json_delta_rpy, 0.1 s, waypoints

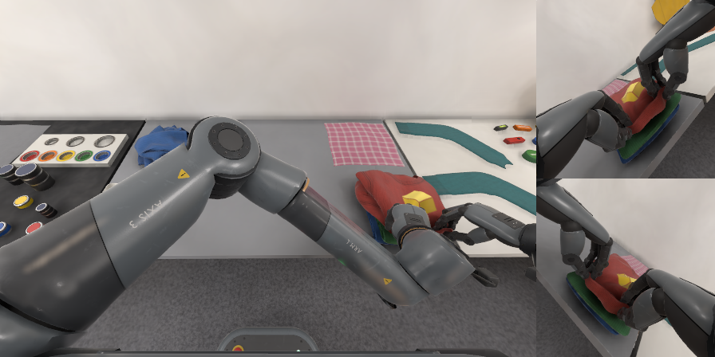R 368 -436 844, 18 18 -97, 94 28 22, 1, tips 18 41 122, 25 59 125, 6 58 125, -13 50 121. L 367 -329 842, 17 -17 -97, -93 29 -22, 0, tips 17 -45 121, 25 -58 125, 6 -56 124, -13 -52 121. Base. Head 0 50. Camera 127 1 1333, 64 0 -77, 0 -100 0

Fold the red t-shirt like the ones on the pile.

{"right": {"position": {"x": -1.6, "y": -0.7, "z": -5.0}, "rotation": {"roll": 0.3, "pitch": 0.6, "yaw": 0.1}, "grip": 0.00, "thumb": {"thumb_x": -1.0, "thumb_y": -4.0, "thumb_z": 1.0}, "index": {"index_x": 0.0, "index_y": -1.0, "index_z": -1.0}, "middle": {"middle_x": 0.0, "middle_y": 0.0, "middle_z": -1.0}, "ring": {"ring_x": -1.0, "ring_y": 8.0, "ring_z": 0.0}}, "left": {"position": {"x": 1.0, "y": -0.1, "z": -0.6}, "rotation": {"roll": 0.0, "pitch": 0.1, "yaw": 0.0}, "thumb": {"thumb_x": -1.0, "thumb_y": 10.0, "thumb_z": 3.0}, "index": {"index_x": 0.0, "index_y": -1.0, "index_z": 0.0}, "middle": {"middle_x": 0.0, "middle_y": -3.0, "middle_z": 1.0}, "ring": {"ring_x": -1.0, "ring_y": -7.0, "ring_z": 0.0}}, "head": {"pan": 0.7, "tilt": 0.0}}
